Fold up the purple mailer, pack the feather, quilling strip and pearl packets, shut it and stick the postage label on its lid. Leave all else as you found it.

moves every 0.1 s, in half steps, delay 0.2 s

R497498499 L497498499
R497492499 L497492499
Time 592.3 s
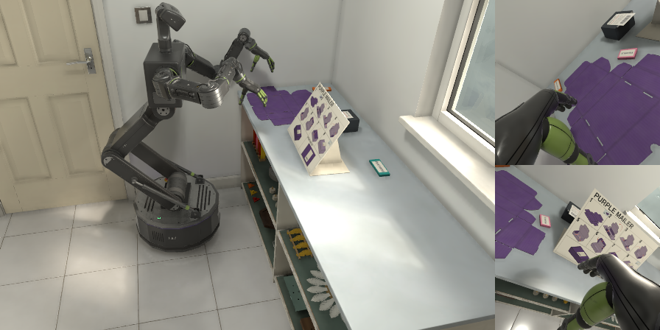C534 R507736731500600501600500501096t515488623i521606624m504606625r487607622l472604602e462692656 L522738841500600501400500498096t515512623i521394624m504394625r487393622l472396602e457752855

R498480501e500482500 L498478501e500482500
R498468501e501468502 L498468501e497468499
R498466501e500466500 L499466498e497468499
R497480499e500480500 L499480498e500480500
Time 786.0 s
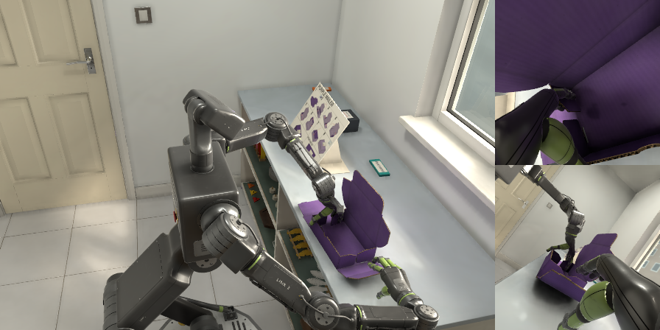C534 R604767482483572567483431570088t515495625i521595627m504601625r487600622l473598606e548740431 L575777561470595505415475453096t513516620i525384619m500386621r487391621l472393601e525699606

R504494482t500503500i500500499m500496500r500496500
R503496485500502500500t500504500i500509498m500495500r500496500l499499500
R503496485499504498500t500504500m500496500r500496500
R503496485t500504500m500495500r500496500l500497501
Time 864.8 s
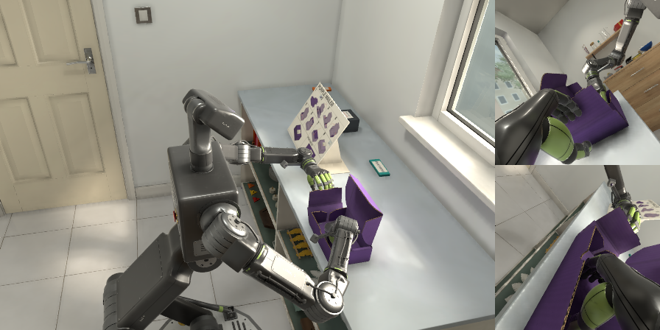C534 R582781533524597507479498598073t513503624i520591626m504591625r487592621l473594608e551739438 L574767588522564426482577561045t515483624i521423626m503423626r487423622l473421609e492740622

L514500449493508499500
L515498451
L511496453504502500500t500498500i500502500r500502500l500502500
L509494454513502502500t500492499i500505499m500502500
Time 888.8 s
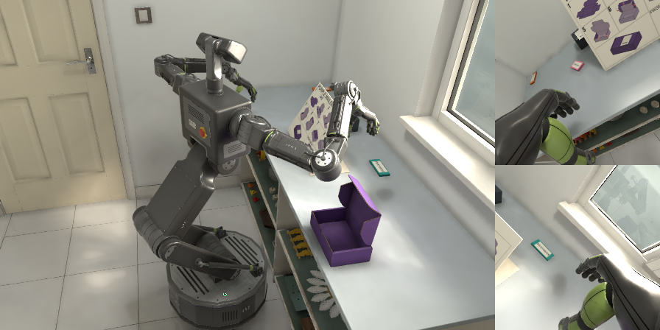C534 R609709617500600499593500537081t515499624i521594626m504594625r487595621l473594607e566700546 L497750768500600500404500472074t515498624i521409625m504409625r487408622l473409608e398699753

hold
hold
hold
hold
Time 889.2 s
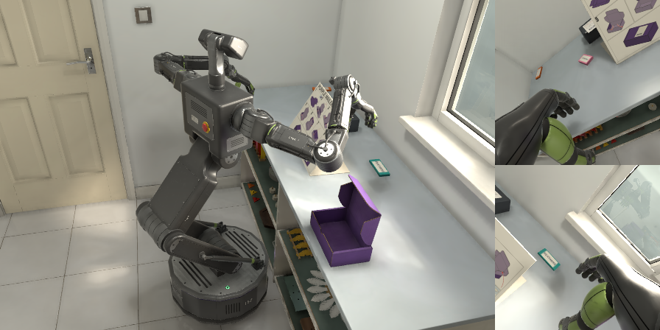C534 R610709627500600499592500539081t515499624i521594626m504594625r487595621l473594607e568700555 L495750776500600500405500470074t515498624i521409625m504409625r487408622l473409608e396699759

hold
hold
hold
hold
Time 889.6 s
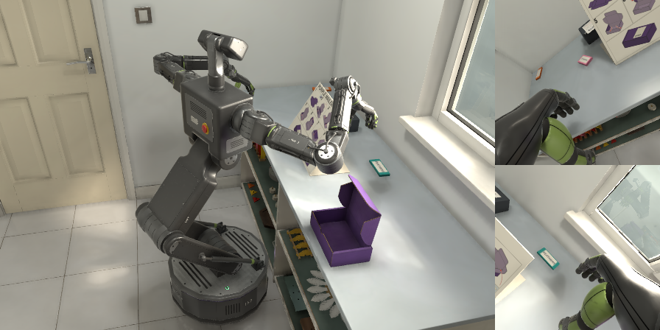C534 R611709626500600500592500538081t515499624i521594626m504594625r487595621l473594607e569700555 L495749775500600500405500470074t515498624i521409625m504409625r487408622l473409608e397699759

R549508519503506501500
R597516541505512502500
R616522551506514503500
R616522551507514501500
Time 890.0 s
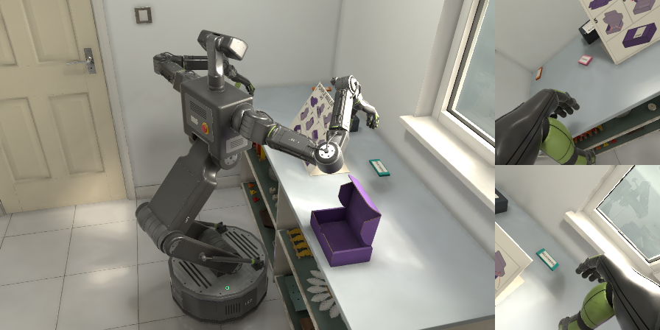C534 R615709628500600501593500537081t515499624i521594626m504594625r487595621l473594607e571701558 L495749775500600500405500470074t515498624i521409625m504409625r487408622l473409608e397699759

R610526548506514499500
R598532543506514499500
R582548538506514499500
R566566535505512497500
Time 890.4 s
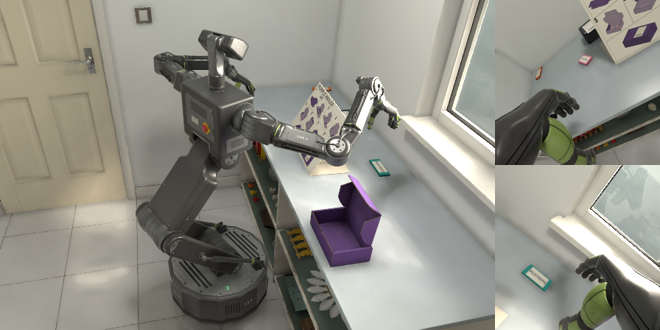C534 R640715639498600506596501527081t515499624i521594626m504594625r487595621l473594607e581706576 L495750775500600500405500470074t515498624i521409625m504409625r487408622l473409608e397699759

R547586529504510498500e504526528
R530602527504508500500
R514612526504506498500
R502620529504504498500
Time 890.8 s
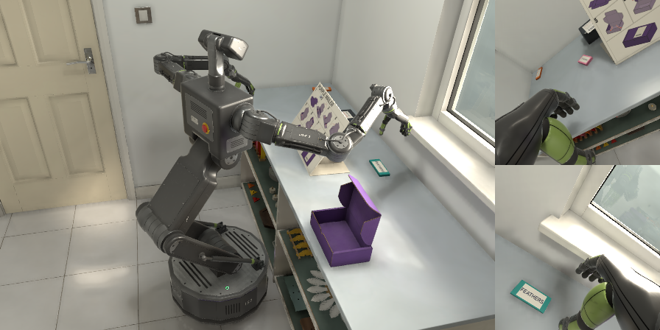C534 R655729647497599510598501519081t515499624i521594626m504594625r487595621l473594607e583710587 L495749775500600500405500470074t515498624i521409625m504409625r487408622l473409608e397699759

R495620532
R490608537
R493566524
R497520506
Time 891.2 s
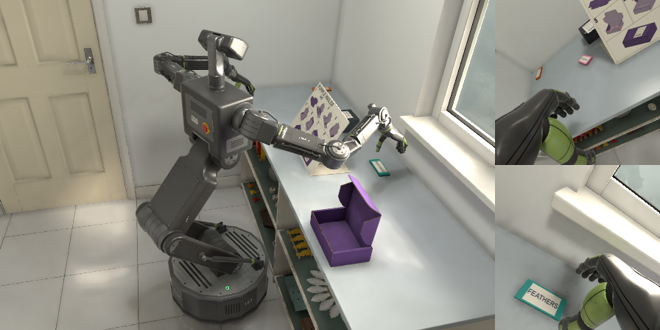C534 R657755654498599512599500516081t515499624i521594626m504594625r487595621l473594607e582721590 L495749775500600500405500470074t515498624i521409625m504409625r487408622l473409608e397699759

hold
hold
hold
hold
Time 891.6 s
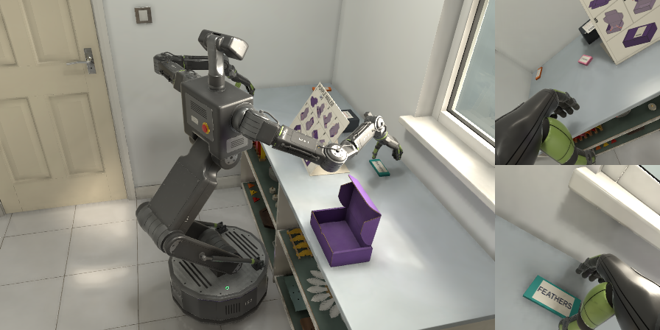C534 R656763658498599512599500516081t515499624i521594626m504594625r487595621l473594607e581725592 L495749775500600500405500470074t515498624i521409625m504409625r487408622l473409608e397699759

hold
R499496498
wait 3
R499522498500502500500t500503501m500499500r500498500l499500500
R498546496t501512501i499496500m500497500e496512500
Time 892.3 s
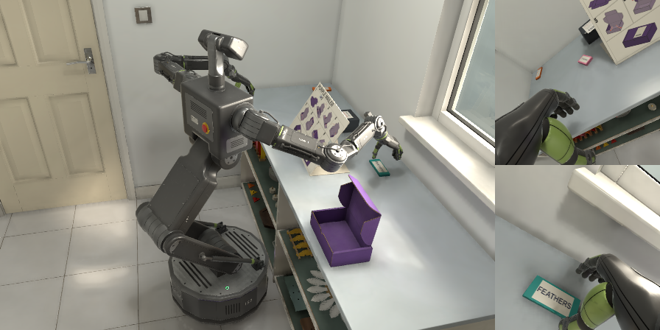C534 R656763657498599512599500516081t515499624i521594626m504594625r487595621l473594607e581724592 L495749775500600500405500470074t515498624i521409625m504409625r487408622l473409608e397699759

R498554496t500505500i500499500m500499500l500501500
R500548496t500512500i500494501m500497500r500498500l500501500
R497540499t500499500i500499500m500498500
R499534498t500509500i500493500m500495500r500496500l500497501
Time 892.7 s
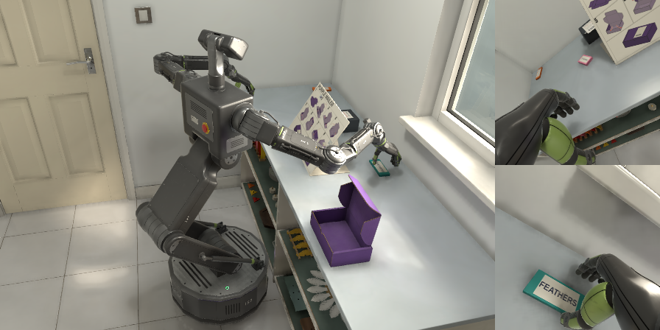C534 R656773657498599512599500515071t515507625i521592626m504593625r487593621l472593608e580727592 L495749775500600500405500470074t515498624i521409625m504409625r487408622l473409608e397699759

R499526498t500495499i500500499m500497500
R499520498t500498499i500502499m500499500
R497510499t500494499i500501499
R497504499
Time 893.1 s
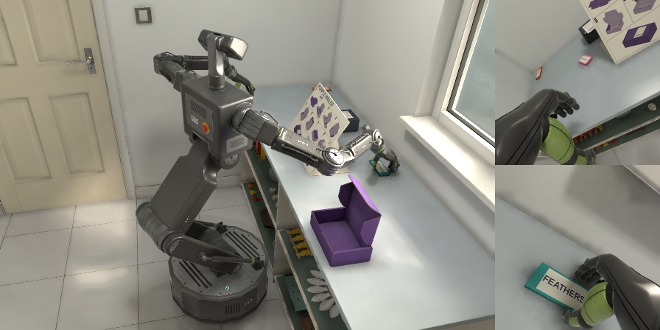C534 R656780657498599512599500515064t515510625i521588626m504588625r487589621l473589609e579730593 L495749775500600500405500470074t515498624i521409625m504409625r487408622l473409608e397699759

Rt500498500i500499500
hold
Rt500507500i500492500m500494500r500494500l500497500
R497500499t500513500i500487500m500488500r500488500l500491500
R497498499t500512500i500488500r500488500
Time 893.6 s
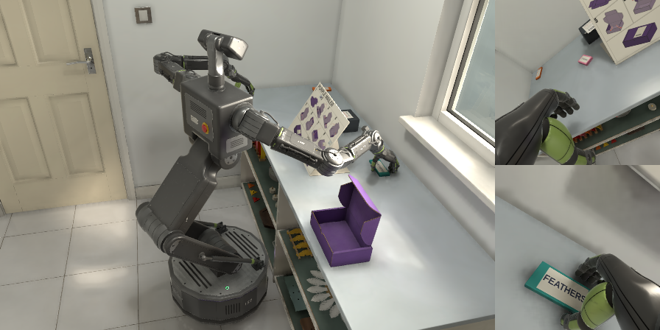C534 R657780657499599512599499515067t515506624i521588625m504588625r487589621l473588610e579730594 L495749775500600500405500470074t515498624i521409625m504409625r487408622l473409608e397699759

Rt500504500i500495500m500490500r500495500l499495498
R498492496t500498500i500501500m500496500r500496500l499500499
R499468498t500503500i500499500m500501500r501500500l500496500
R500440500t501512499i500495500m500501500r500499500
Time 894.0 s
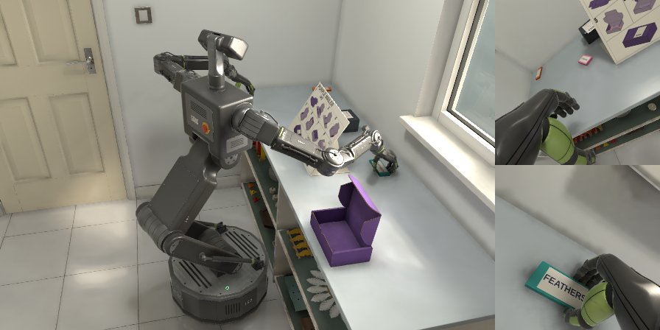C534 R656780657498599512599500515048t515514625i521577625m504577625r487577622l473578609e579730594 L495750775500600500405500470074t515498624i521409625m504409625r487408622l473409608e397699759

R499420498t501517497i500491499m500497499r500498500
R499416498m500494499
R499446498t499515497i500491498m500489498r500495499l500496500
R499480498
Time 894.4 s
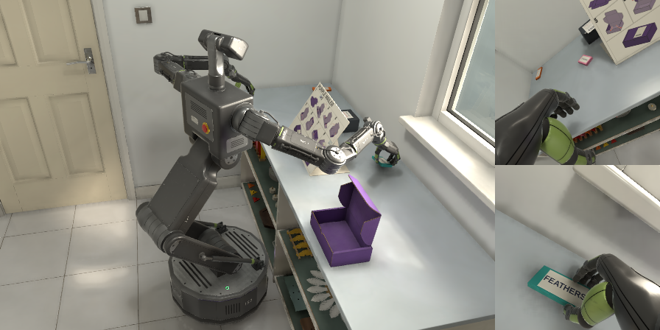C534 R656767657498599512599500515042t516519624i521573625m504579625r487577622l473575609e580727592 L495749775500600500405500470074t515498624i521409625m504409625r487408622l473409608e397699759

Rl500500499
Rt499492502i500507502m500503501r500500501l500504500
hold
R499498498500502500500t500487502i500509501m500507501r500504500l500505500
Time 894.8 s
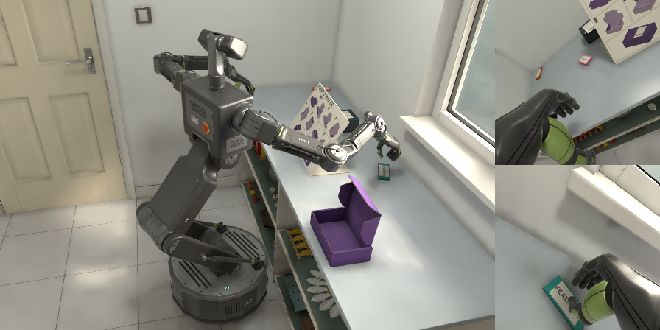C534 R656763657498599512599500515020t515532622i521565623m504569624r487573621l473573609e581724592 L495749775500600500405500470074t515498624i521409625m504409625r487408622l473409608e397699759

R500502496497508499500i500505500
R500506491495514498500t500494500i500505500m500505500r500505500l500505500
R501508488493516499500
R501508488494514501500t500495500i500505500m500505500r500505500l500505500
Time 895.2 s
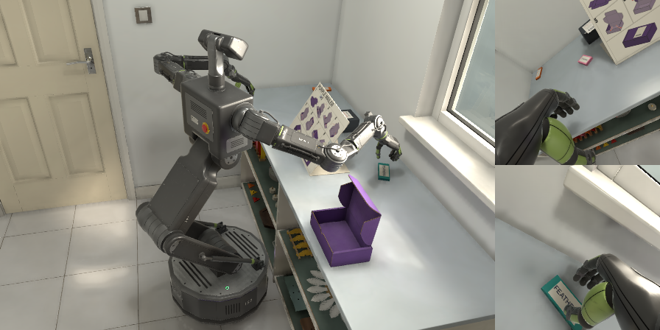C534 R657763656499599511599500511043t515518624i521576625m504576625r487577621l473579609e581724592 L495749775500600500405500470074t515498624i521409625m504409625r487408622l473409608e397699759

R501506490494514501500l500503500e502496508
R501506488493514499500t500495500i500505500m500504500r500505500l500504500e504494507
R501506488493514499500m500503500l500503500
R501506490496514500500t500495500i500505500m500505500r500505500l501502500
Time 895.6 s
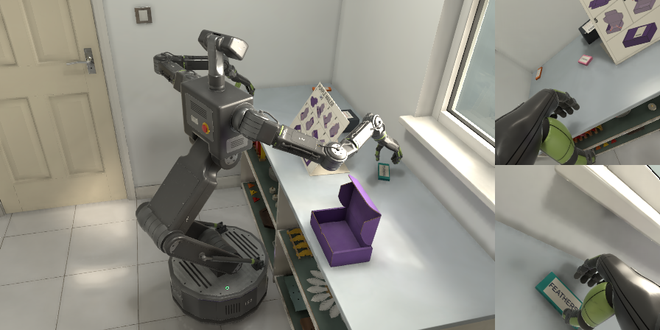C534 R657766654499600506600501499054t515513624i521581625m504582625r487582621l472584609e581724594 L495750775500600500405500470074t515498624i521409625m504409625r487408622l473409608e397699759

R501508488496516500500
R499506489494514501500t500495500i500505500m500505500r500504500l500505499
R500506491493514499500
R501506490493514499500t500495500i500505500m500505500r500505500l499505498
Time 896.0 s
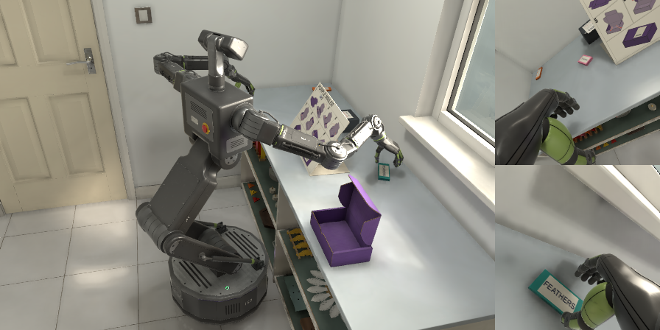C534 R657768652500600502599501488064t515507624i521587625m504587625r487587622l473587609e582724596 L495749775500600500405500470074t515498624i521409625m504409625r487408622l473409608e397699759

R501508488494514501500i500503500m500503500
R501506490496514500500
R501502493l501499501
hold
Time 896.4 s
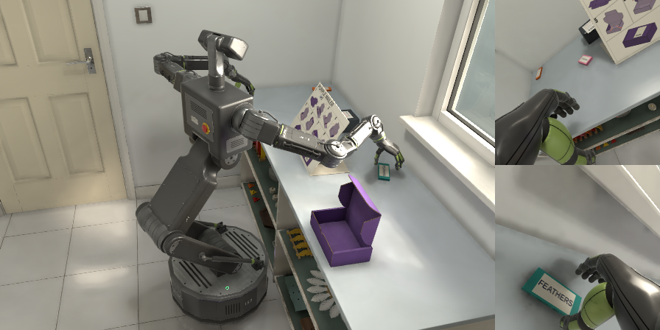C534 R658770649499600497597500477074t515502624i521592626m504592625r487592622l472593607e582725599 L495749775500600500405500470074t515498624i521409625m504409625r487408622l473409608e397699759

Rl501499501
Rl500501500
R497504499
R496524497500498500500
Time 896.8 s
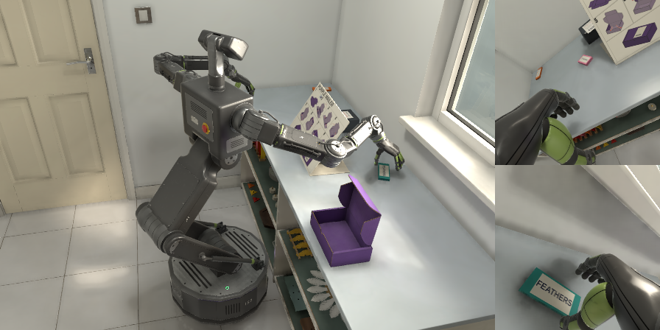C534 R658770649499600497597500475075t515502624i521592626m504592625r487593622l473592608e582725600 L495749775500600500405500470074t515498624i521409625m504409625r487408622l473409608e397699759

R495540496
R496540497
R499532498t500501500r500496500l500497501
R497526499t501506500i500497500m500498500
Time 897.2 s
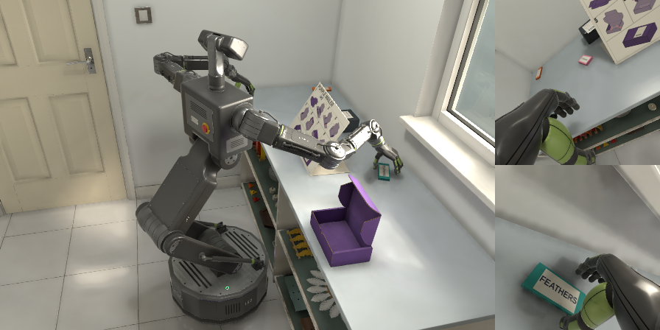C534 R657776649499600496597500476075t515502624i521592626m504592625r487593622l473593608e581727600 L495749775500600500405500470074t515498624i521409625m504409625r487408622l473409608e397699759

R499518498t500501500i499500500m500499500
Rt500507500i500496500m500497500
Rt500501500i500501500m500499500
Rt500507500i500497500m500498500
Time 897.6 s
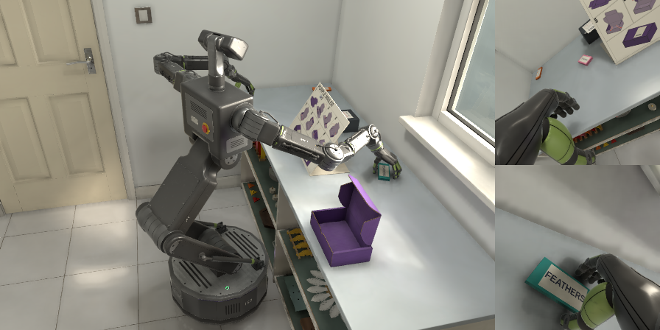C534 R657781649499600497597500476070t515505624i521590626m504590625r487589622l473591609e580729601 L495749775500600500405500470074t515498624i521409625m504409625r487408622l473409608e397699759

Rt500498500i500499500
Rt500507500i500492500m500492500r500492500l500490501
Rt500511500i500488500m500488500r500488500l500486501
Ri500488500m500488500r500488500l500489500
R497502499t500503500i500490500m500495500r500495500l500498499
Rt500497500i500495500m500501500r501500500l500499500
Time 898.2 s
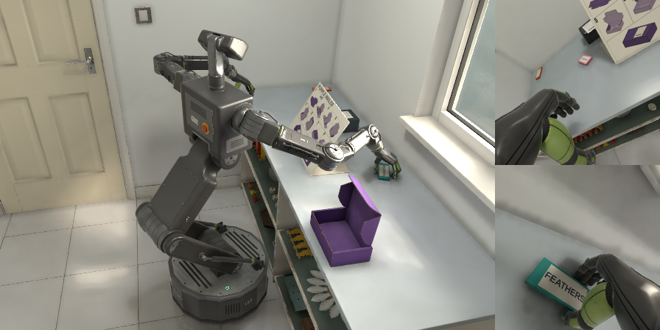C534 R657781649500600497597500476055t515513625i521584626m504582625r487582622l473581610e580729601 L495749775500600500405500470074t515498624i521409625m504409625r487408622l473409608e397699759

Rt500503500i500499500m500499500r501499500l500498500
Rt501513498i500495499m500496499l500497500
Rt501520497i500491499m500494499r500497500
Rt501519496i500489498
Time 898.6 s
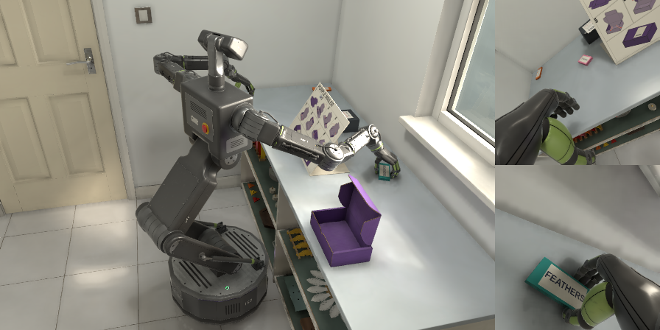C534 R657781649500600497597499476048t515515625i521578626m504578625r488577622l473576609e580729601 L495749775500600500405500470074t515498624i521409625m504409625r487408622l473409608e397699759

Rt501520496i500487498m500492499r500496499l500498500
R499496498l500497500
R499478498i500487498m501492498l500498500
R499456498t500519496
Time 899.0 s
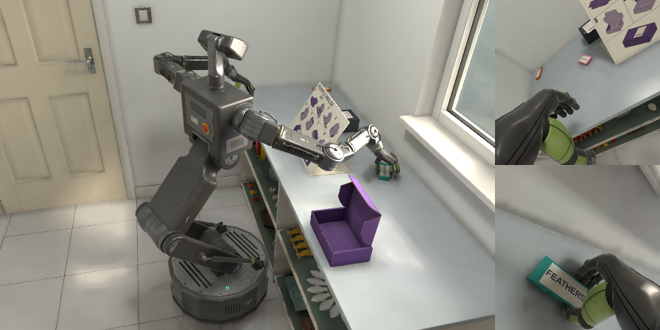C534 R657781649500600496597499476044t516518624i521577625m504577625r488576622l473574609e580729601 L495750775500600500405500470074t515498624i521409625m504409625r487408622l473409608e397699759

R499438498
R499440498
R499466498
hold
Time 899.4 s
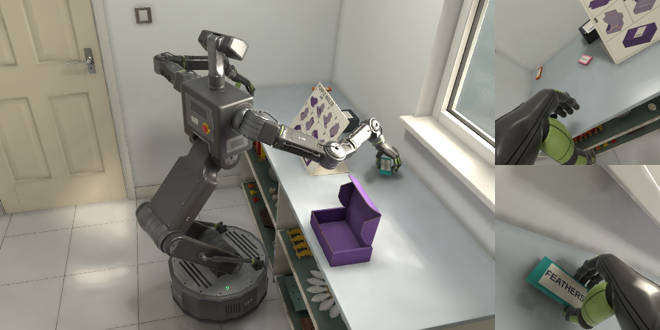C534 R657771649499600497597500476044t516517624i521576625m504576625r488576621l472572609e581727600 L495749775500600500405500470074t515498624i521409625m504409625r487408622l473409608e397699759

R499498498
hold
R498484492500494500500
R494444472500474500500e504472448
R490406456500460500500
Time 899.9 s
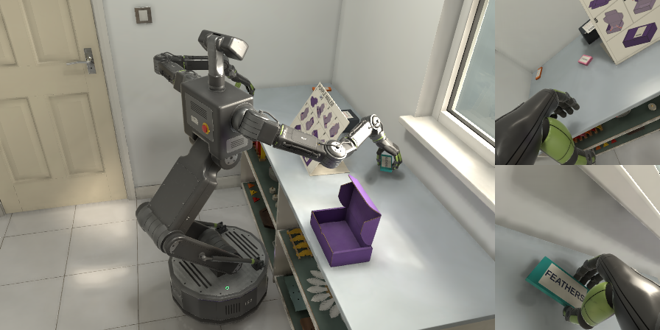C534 R657769649499600497597500476044t516517624i521576625m504576625r488576621l472572609e582725599 L495749775500600500405500470074t515498624i521409625m504409625r487408622l473409608e397699759

R485390451501456502500t499520496
R483388459501456502500
R483386464501458502500
R479386470501462502500
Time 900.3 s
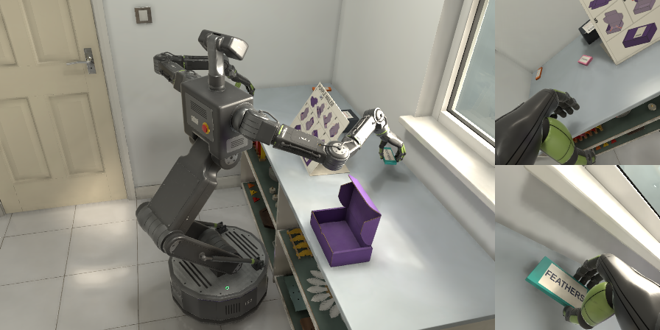C534 R655752641500600496600500501044t516517624i521576625m504576625r488576621l472572609e581718585 L495749775500600500405500470074t515498624i521409625m504409625r487408622l473409608e397699759

R470392473501464502500
R457404471501466502500
R441418470500468500500
R427432469500470500500
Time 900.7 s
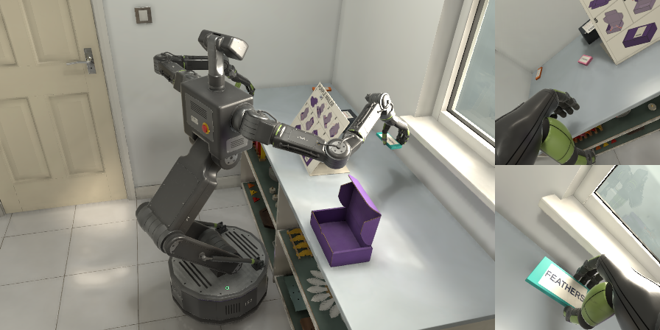C534 R650728634501600496595500531044t515517624i521576625m504576625r488576621l472572609e580709576 L495750775500600500405500470074t515498624i521409625m504409625r487408622l473409608e397699759

R410448469501470502500e469474437
R399460468501472502500
R392466467501474502500
R402472473502476504500
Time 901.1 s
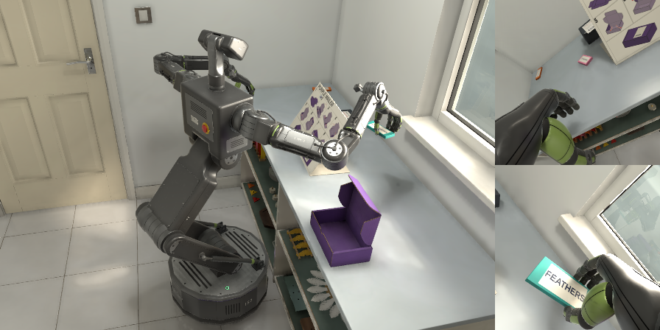C534 R634713628503600497585500553044t515517624i521576625m504576625r488576621l472572609e575704564 L495749775500600500405500470074t515498624i521409625m504409625r487408622l473409608e397699759

R442484486
R482496496499496503500
R501502502
hold
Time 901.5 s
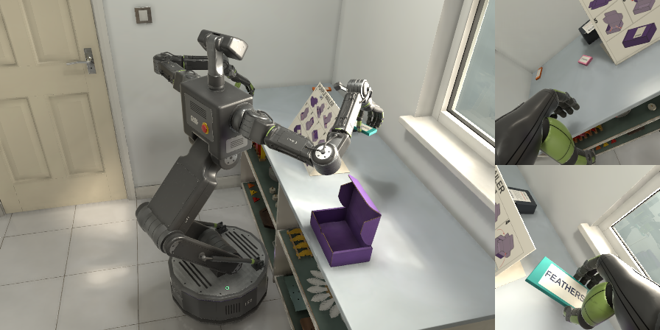C534 R615707623503600497575499566044t515517624i521576625m504576625r488576621l472572609e566699552 L495749775500600500405500470074t515498624i521409625m504409625r487408622l473409608e397699759

hold
hold
B498498495
B494494484
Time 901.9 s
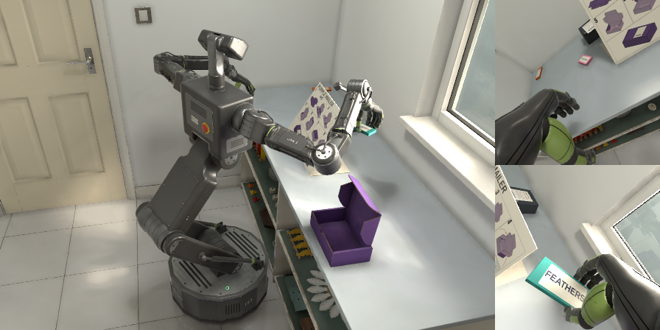C534 R616708623502600497575500566044t515517624i521576625m504576625r488576621l472572609e566699552 L495749775500600500405500470074t515498624i521409625m504409625r487408622l473409608e397699759

B488490470
B482485456
B477481445
B473479437
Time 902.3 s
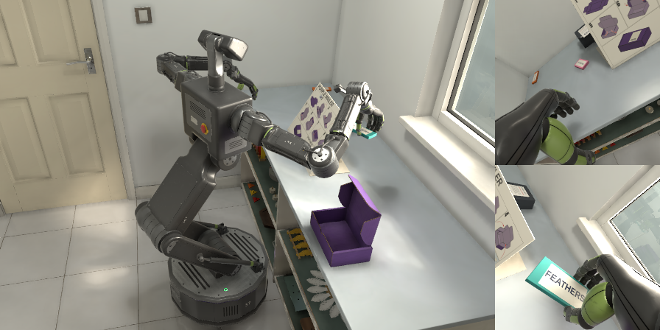C534 R614708613502600496578501563044t515517624i521576625m504576625r488576621l472572609e561699544 L501750771500600499403500474074t515498624i521409625m504409625r487408622l473409608e402699758

B471477431
B470476428
B470477429
B472478433
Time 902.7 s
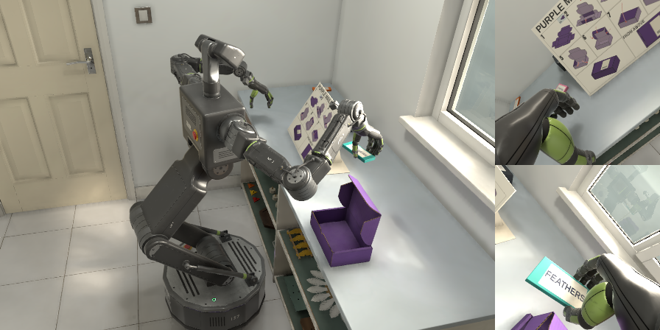C534 R601708571501600496588500547044t515517624i521576625m504576625r488576621l472572609e537699514 L520749747500600500400500493074t515498624i521409625m504409625r487408622l473409608e420699754

B475480440
B479483449
B483487460
B489491473
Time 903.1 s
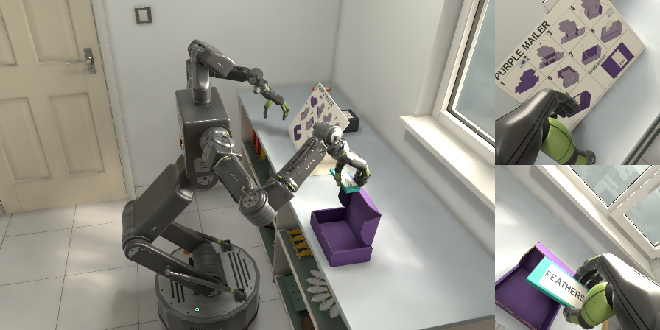C534 R579708529501600497596500528044t515517624i521576625m504576625r488576621l472572609e505699487 L536749718500600500401500514074t515498624i521409625m504409625r487408622l473409608e440699746

B495496488
hold
hold
hold
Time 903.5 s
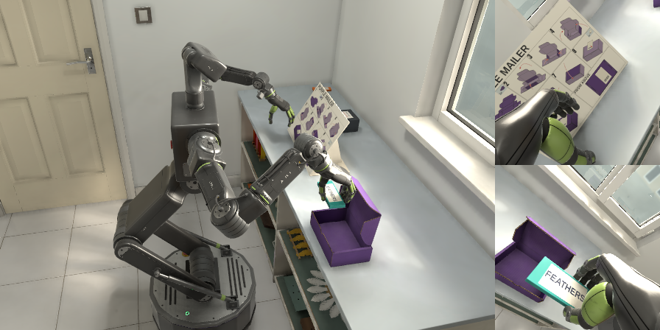C534 R567708513501600497598500519044t515517624i521576625m504576625r488576621l472572609e489699478 L540749705500600500403500522074t515498624i521409625m504409625r487408622l473409608e448699741

hold
hold
R506542520
R517586543
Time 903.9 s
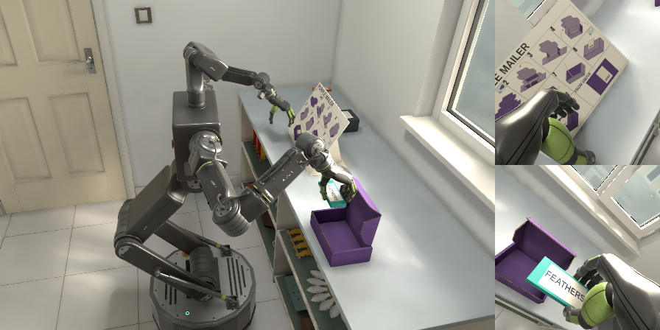C534 R568708514500600496598500519044t515517624i521576625m504576625r488576621l472572609e489699478 L541750706500600500402500522074t515498624i521409625m504409625r487408622l473409608e447699742

R521602552
R521598552
R519598551502498499500
R519598551
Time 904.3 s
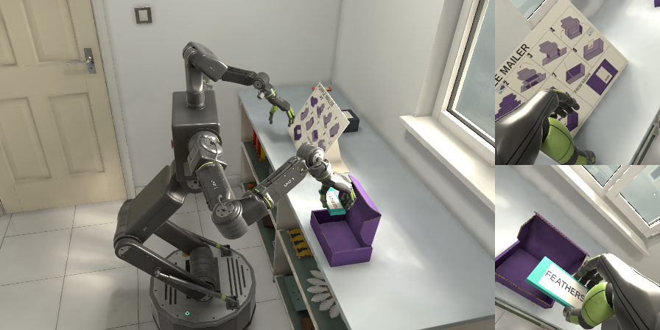C534 R571723521500600496598501519044t515517624i521576625m504576625r488576621l472572609e489702478 L541749706500600500402500522074t515498624i521409625m504409625r487408622l473409608e447699742

R521598548
R524594544
R531586536
R536576528
